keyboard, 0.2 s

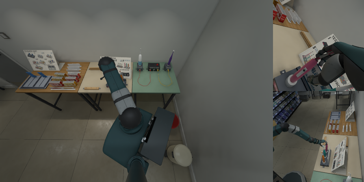R -364 843 767, -8 98 19, -45 -21 87, 49, tips 15 15 124, 26 90 126, 5 69 123. Base. Head -64 57. Camera 1055, 0 84 54, 100 0 0

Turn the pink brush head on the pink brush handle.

> z11 index 0 -4 2 middle 1 3 1
